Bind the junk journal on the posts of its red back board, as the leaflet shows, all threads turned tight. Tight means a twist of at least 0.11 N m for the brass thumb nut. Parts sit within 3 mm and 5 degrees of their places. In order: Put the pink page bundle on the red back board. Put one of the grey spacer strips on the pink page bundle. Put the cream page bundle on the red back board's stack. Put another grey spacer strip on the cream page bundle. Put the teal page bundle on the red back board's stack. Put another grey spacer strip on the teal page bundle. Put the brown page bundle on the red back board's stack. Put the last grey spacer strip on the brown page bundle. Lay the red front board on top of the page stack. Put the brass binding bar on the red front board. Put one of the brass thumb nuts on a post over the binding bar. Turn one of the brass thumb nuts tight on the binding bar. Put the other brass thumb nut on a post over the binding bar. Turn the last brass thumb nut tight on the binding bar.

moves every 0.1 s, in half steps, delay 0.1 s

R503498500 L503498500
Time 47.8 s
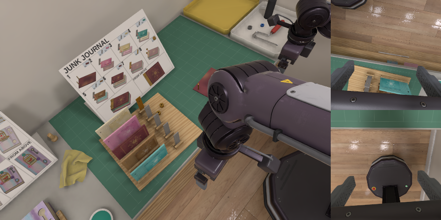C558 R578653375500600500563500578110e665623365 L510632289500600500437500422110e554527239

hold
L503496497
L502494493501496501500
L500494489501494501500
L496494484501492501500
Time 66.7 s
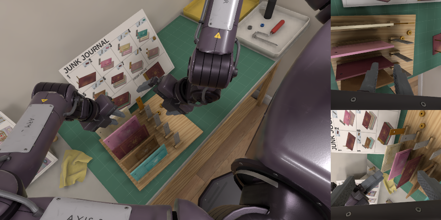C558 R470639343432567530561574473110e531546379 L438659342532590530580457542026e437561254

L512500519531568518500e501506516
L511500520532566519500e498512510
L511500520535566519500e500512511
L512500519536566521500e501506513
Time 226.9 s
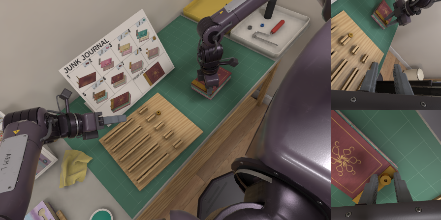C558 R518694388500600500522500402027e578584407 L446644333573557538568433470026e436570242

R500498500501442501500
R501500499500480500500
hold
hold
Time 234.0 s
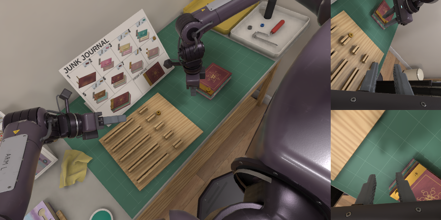C558 R498684381500600499499501600034e561590403 L445644333573557538568433470026e436570242

R429498471501466501500
R429498471500466500500
R427498473500466500500
R427498473500466500500
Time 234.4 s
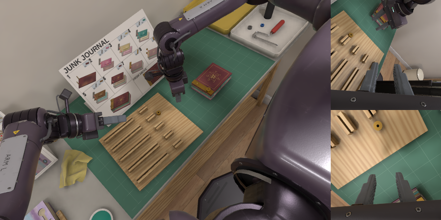C558 R483684376500600500475500597034e549589398 L445644333573557538568433470026e436570242

R429500474501468501500
R440508477500472503500
R457520480499478501500
R479536490500488500500
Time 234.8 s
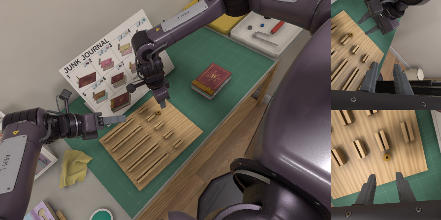C558 R466686370500600499451501587034e532590386 L445644332573557538568433470026e436570242

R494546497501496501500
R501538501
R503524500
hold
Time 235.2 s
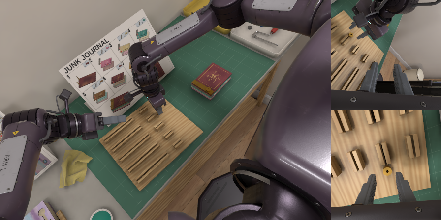C558 R464694369500600500448500585034e530594382 L445644333573557538568433470026e436570242

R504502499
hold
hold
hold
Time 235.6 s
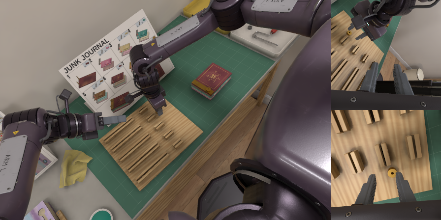C558 R464695369500600500448500585034e530595382 L445644332573557538568433470026e436570242

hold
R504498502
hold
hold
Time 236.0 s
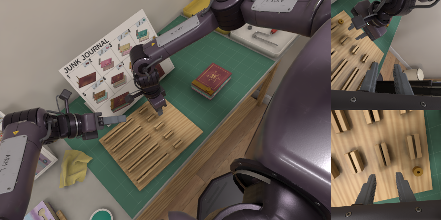C558 R464695369500600500448500585034e530595383 L445644333573557538568433470026e436570242

hold
R500496506
R495492515
R486492532
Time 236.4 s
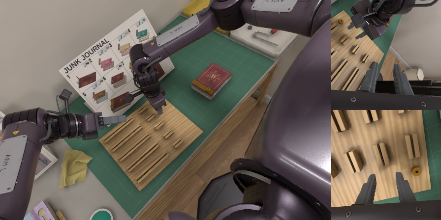C558 R463695371500600500448500585034e530594382 L445644332573557538568433470026e436570242

R478494546
R473498550
R476502547
R485504531
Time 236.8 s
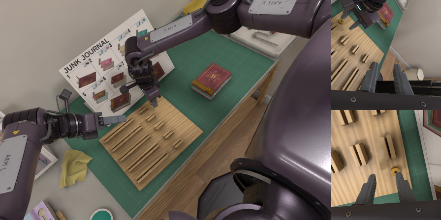C558 R457695381500600499448501585034e525594377 L445644333573557538568433470026e436570242

R497504514
hold
hold
hold
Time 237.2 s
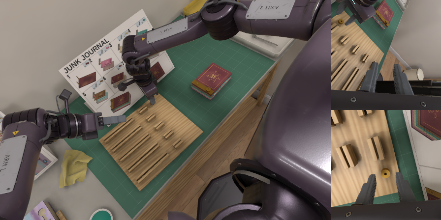C558 R456695383500600500448500585034e524595374 L445644332573557538568433470026e436570242

R504498499
hold
hold
R507502499
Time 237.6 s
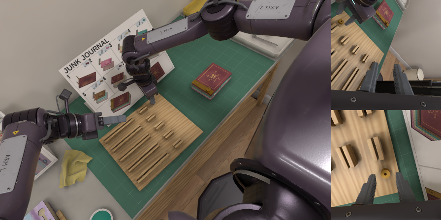C558 R456695383500600500448500585034e523595374 L445644332573557538568433470026e436570242

R507508499
R506516500
R504522499
R506520497
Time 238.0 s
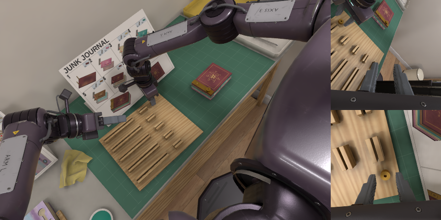C558 R456699383500600500448500585034e522597371 L445644333573557538568433470026e436570242

R506516497
R506510500
R507506499
hold
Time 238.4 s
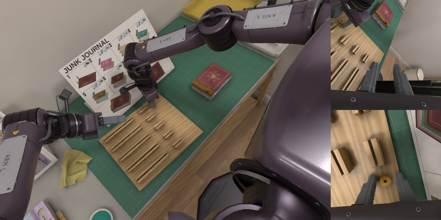C558 R456702383500600500448500585034e521599369 L445644332573557538568433470026e436570242

hold
R507496499500500500466
hold
hold
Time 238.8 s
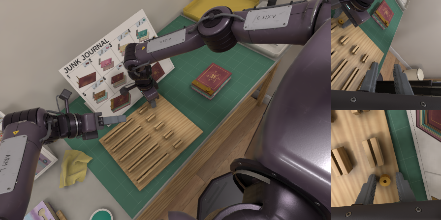C558 R456702383500600500448500585034e521599368 L445644333573557538568433470026e436570242

hold
hold
hold
hold
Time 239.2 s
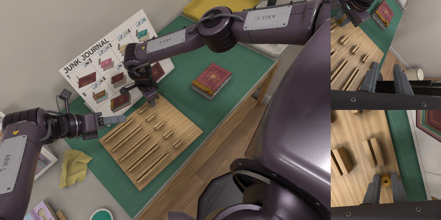C558 R456702383500600500448500585018e521599368 L445644333573557538568433470026e436570242

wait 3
R510496496
hold
R510496499
hold
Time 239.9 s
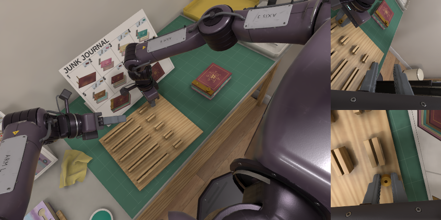C558 R456702383500600500448500585018e522599369 L445644333573557538568433470026e436570242

hold
R506486497
R506472497
R507452499
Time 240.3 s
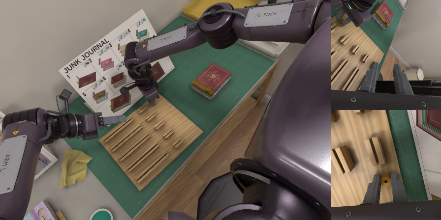C558 R456700383500600500448500585018e523597372 L445644332573557538568433470026e436570242

R508438500e509460530
R511432500500498500500
R516436502500494500500
R527454505499486499500
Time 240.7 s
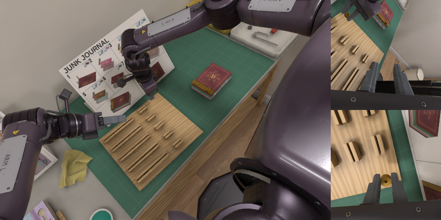C558 R458686383500600500446500584018e527588381 L445644333573557538568433470026e436570242

R539474510499476499500
R549490514500470500500
R553496516500466500500
R555498517500466500500
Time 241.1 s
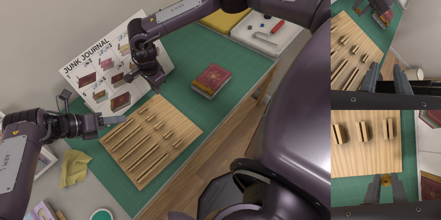C558 R467683386500600500429500570018e535585390 L445644333573557538568433470026e436570242

R553498516500466500500
R553500516499466501500
R553498516499466499500
R555498514499466499500
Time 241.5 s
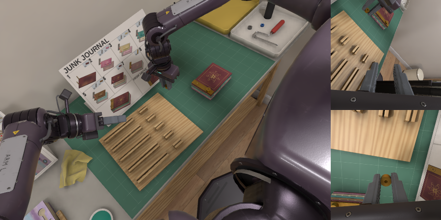C558 R477683389500600500415500552018e543583396 L445644333573557538568433470026e436570242

R555498514500466500500
R553500516500466500500e536482518
R553500516500466500500
R553498516500466500500
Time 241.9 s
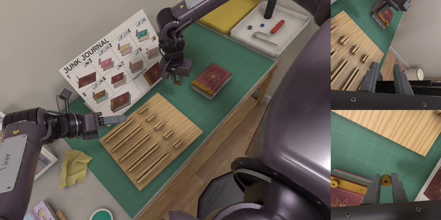C558 R490683393500600500403500525018e555578402 L445644333573557538568433470026e436569242

R553498516500466500500
R552498514500466500500
R552500514500466500500
R549500514500468500500
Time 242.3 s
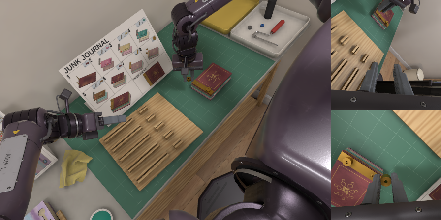C558 R501683396500600500400500498018e565576405 L445644333573557538568433470026e436569242

R543502514500472500500
R531504509500480500500
R517504503500482500500
R507502499500454500500
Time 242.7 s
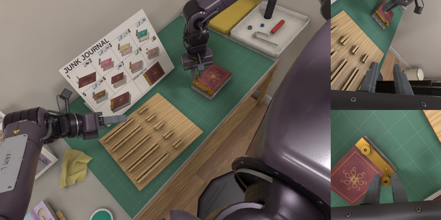C558 R508684399500600500402500480018e570575407 L446644333573557538568433470026e436569242

R501500499500420500500e484482498
R501500499500404500500
R501498499500400500500
R501498499499400501500e493500498
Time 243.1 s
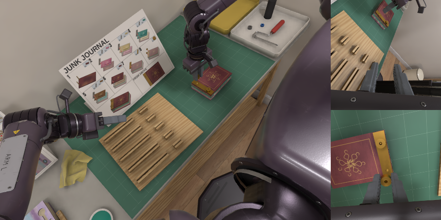C558 R508684398501600500429500429018e569572406 L445644333573557538568433470026e436570242

R503498500499400501500e500510500
R503498500501400501500
R501498499501400501500e489498497
R501498499500400500500e493506498
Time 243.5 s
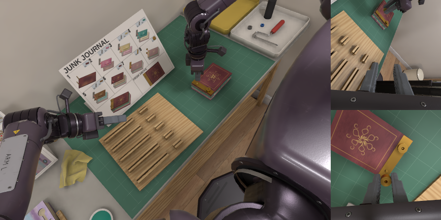C558 R508684399500600500508500400018e568571406 L446644333573557538568433470026e436570242

R501498499500400500500
R501498499500400500500e494500500
R501500499500400500500
R503500500500402500500
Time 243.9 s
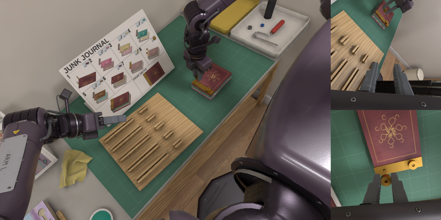C558 R508684398500600500575500434018e568571406 L445644333573557538568433470026e436569242

R503498500500408500500
R501498499500442500500
R503498497500480500500
hold
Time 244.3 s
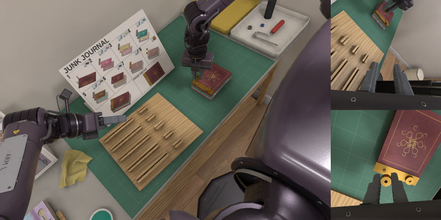C558 R508684398500600500596500473018e567568406 L445644333573557538568433470026e436569242

hold
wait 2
R499500499
R496500498
hold
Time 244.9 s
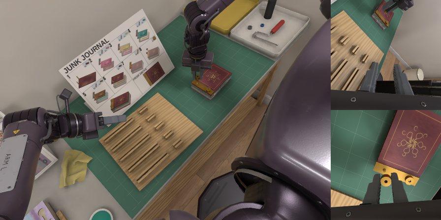C558 R507684398500600500596500472018e566569405 L446644333573557538568433470026e436569242

hold
hold
R503504500
R503510500
R500518500500498500500
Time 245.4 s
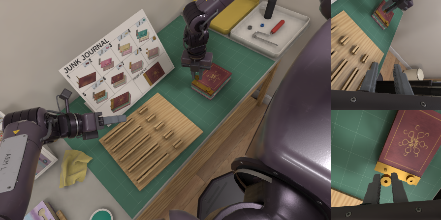C558 R507685399500600500596500472018e566569405 L446644333573557538568433470026e436569242

R500524500
R503524500
R503520500
R503514497
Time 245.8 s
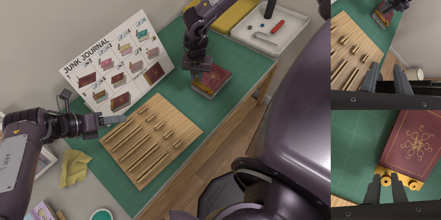C558 R507690399500600500596500473018e564572405 L445644333573557538568433470026e436569242

R501510499
R503506500
R504506499
R503504497
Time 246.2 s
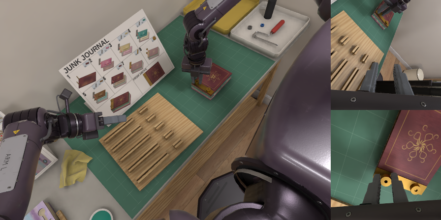C558 R507692399500600500596500473018e563573405 L445644333573557538568433470026e436569242

R501502499
hold
hold
R501500499500544500500
R501500499500586500500e520534503
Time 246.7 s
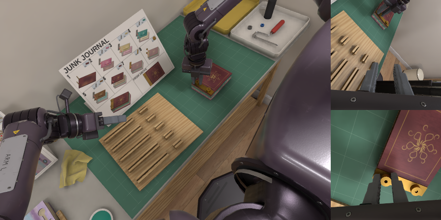C558 R507693399500600500596500473018e563574405 L446644333573557538568433470026e436569242

R503500497500600500500
R503500497500600500500
R503500497500600500500
R503500497500600500500
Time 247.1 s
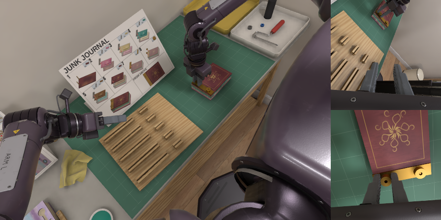C558 R507693399500600500548500412018e568581406 L446644333573557538568433470026e436569242

R501500499500600500500
R501500499500600500500
R500500497500602500500
R500500497500602500500
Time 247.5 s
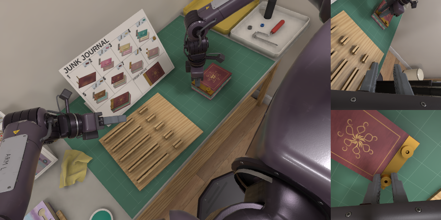C558 R507693398500600499473500404018e571586406 L446644333573557538568433470026e436569242

R500500497500600500500
R500500497500600500500e500518497
R501500499500600500500
R500498500500600500500
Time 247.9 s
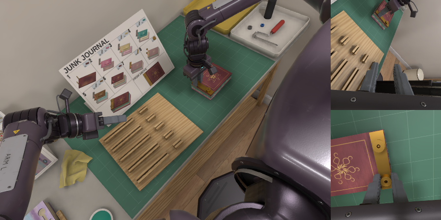C558 R507693398500600499413500450018e573590405 L446644333573557538568433470026e436570242

R500498500500600500500e497512497
R500498500500600500500
R500498500500600500500e494510497
R501498499500600500500
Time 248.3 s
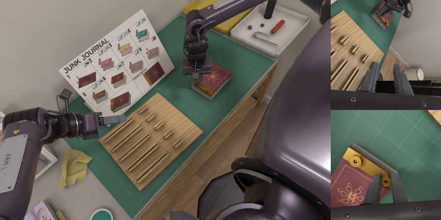C558 R507693398500600500401500515018e574592405 L445644333573557538568433470026e436570242

R501498499499600499500
R501498499499600499500
R501498499499600499500
R501498499499600499500
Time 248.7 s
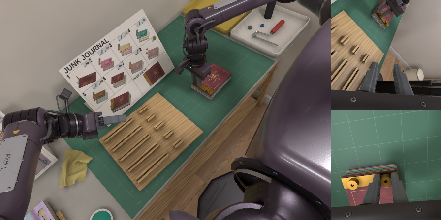C558 R506693398500600500447500585018e575597404 L445644333573557538568433470026e436570242

R503498500499600499500e496512496
R503498500500600500500
R503498500500602500500
R503498500500600500500
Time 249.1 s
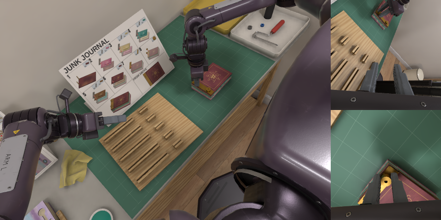C558 R506693399500600499521501598018e577600403 L445644333573557538568433470026e436570242

R503498500500600500500
R503498500500594500510e496510496
R503498500500558500509
R501498499500520500500
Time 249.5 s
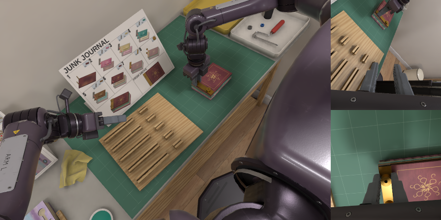C558 R507693399500600500579501561018e577602402 L446644333573557538568433470026e436570242

hold
hold
hold
hold
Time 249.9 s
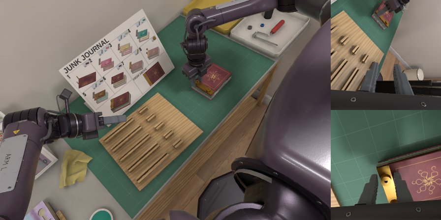C558 R507693399500600500582501558027e577602402 L446644333573557538568433470026e436570242

hold
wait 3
R501498499500456500500
R501498499500412500500
R501498499500400500500
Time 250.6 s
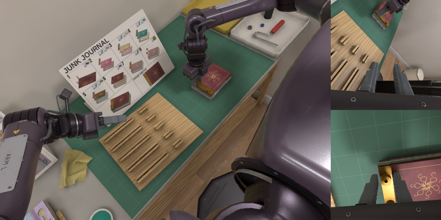C558 R507693399500600499558501581027e577601402 L446644333573557538568433470026e436570242

R503498500500398500500
R503498497500398500500e489482505
R501498499501398501500
R501498499501398501500
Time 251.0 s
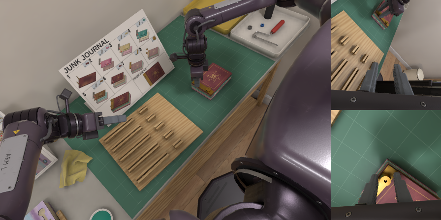C558 R507693399500600500484500599027e576597404 L445644333573557538568433470026e436570242

R504498499500398500500
R503498500500398500500
R501498499500398500500e487480504
R501498499500398500500
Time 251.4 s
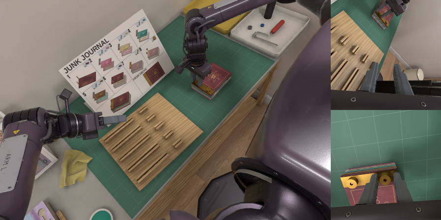C558 R507693399500600499419500559027e574594404 L446644333573557538568433470026e436570242

R501498499500398500500
R503498497500398500500
R501498499500398503500
R501498499499398501500e486480502
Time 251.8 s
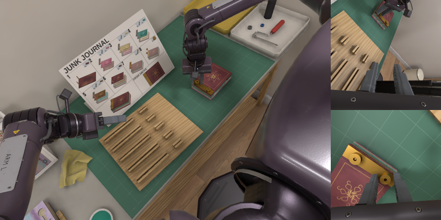C558 R507693399500600500401500485027e573591405 L445644333573557538568433470026e436570242

R501498499500398500500
R501498499501396501500
R501498499501398501500
R503498500500398500500
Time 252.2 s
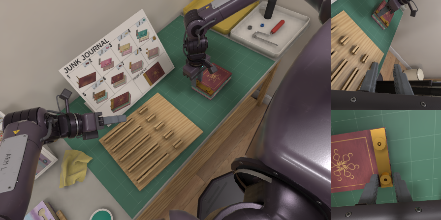C558 R507693399500600500441500419027e571586406 L445644333573557538568433470026e436570242

R501498499500398500500
R503498497500398500500e483478500
R503498497500398500500
R501496499499398501500
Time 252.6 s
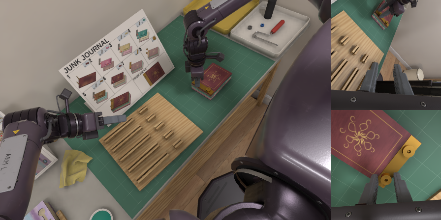C558 R507693399500600500516500401027e568582406 L445644333573557538568433470026e436569242

R501498499499406501500
R501498499500442500500
R501498499500480500500
hold
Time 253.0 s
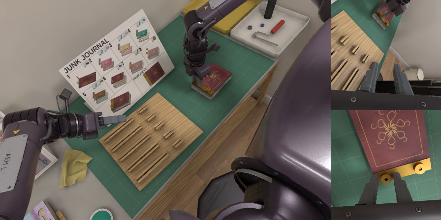C558 R507693398500600499558499419027e567579406 L445644333573557538568433470026e436569242

R503498500500500500473
hold
hold
hold
hold
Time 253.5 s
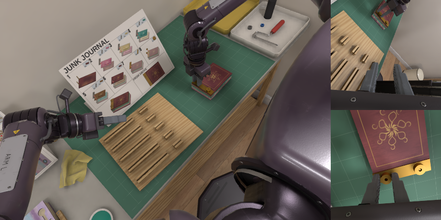C558 R507692399500600499558499419018e567579406 L445644333573557538568433470026e436569242

hold
R501500499501508501500
R501500499500544500500
R501500499500582500500e499514499
